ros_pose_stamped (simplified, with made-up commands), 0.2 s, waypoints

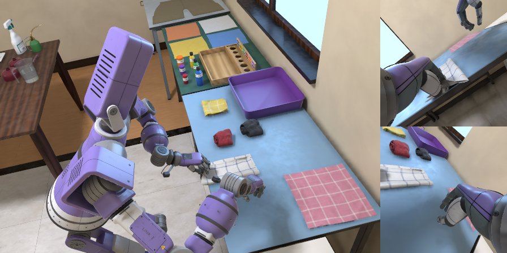R 526 -82 851, 2 2 -100, 74 67 3, 20, tips 15 29 125, 21 64 125, 4 64 125, -13 65 122. L 369 127 781, 41 1 -91, -91 -2 -41, 0, tips 16 -41 122, 21 -55 125, 4 -56 125, -12 -51 122. Base. Camera 367 -804 1876, -2 75 -66, 99 -9 -13
right_pose: {position: {x: 0.5261, y: -0.0818, z: 0.8512}, orientation: {x: 0.403, y: 0.915, z: 0.015, w: 0.006}}
right_gripper: {position: 0.0202}
right_thumb: {thumb_x: 0.0146, thumb_y: 0.0291, thumb_z: 0.1245}
right_index: {index_x: 0.0210, index_y: 0.0643, index_z: 0.1251}
right_middle: {middle_x: 0.0039, middle_y: 0.0644, middle_z: 0.1254}
right_ring: {ring_x: -0.0127, ring_y: 0.0651, ring_z: 0.1218}
left_pose: {position: {x: 0.3694, y: 0.1273, z: 0.7814}, orientation: {x: -0.700, y: 0.682, z: -0.147, w: 0.153}}
left_gripper: {position: 0.0000}
left_thumb: {thumb_x: 0.0158, thumb_y: -0.0413, thumb_z: 0.1224}
left_index: {index_x: 0.0209, index_y: -0.0555, index_z: 0.1251}
left_middle: {middle_x: 0.0041, middle_y: -0.0557, middle_z: 0.1249}
left_ring: {ring_x: -0.0124, ring_y: -0.0513, ring_z: 0.1220}
base: {forward: 0.0000, left: 0.0000, turn_left: 0.000}

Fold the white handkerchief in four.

right_pose: {position: {x: 0.5261, y: -0.0818, z: 0.8511}, orientation: {x: 0.403, y: 0.915, z: 0.015, w: 0.006}}
right_thumb: {thumb_x: 0.0148, thumb_y: 0.0295, thumb_z: 0.1245}
right_index: {index_x: 0.0210, index_y: 0.0640, index_z: 0.1252}
right_middle: {middle_x: 0.0039, middle_y: 0.0641, middle_z: 0.1253}
right_ring: {ring_x: -0.0127, ring_y: 0.0647, ring_z: 0.1218}
left_pose: {position: {x: 0.3702, y: 0.1269, z: 0.7844}, orientation: {x: -0.701, y: 0.682, z: -0.145, w: 0.147}}
left_thumb: {thumb_x: 0.0156, thumb_y: -0.0464, thumb_z: 0.1213}
left_index: {index_x: 0.0205, index_y: -0.0496, index_z: 0.1231}
left_middle: {middle_x: 0.0043, middle_y: -0.0521, middle_z: 0.1234}
left_ring: {ring_x: -0.0124, ring_y: -0.0516, ring_z: 0.1219}
base: {forward: -0.0001, left: 0.0000, turn_left: 0.000}
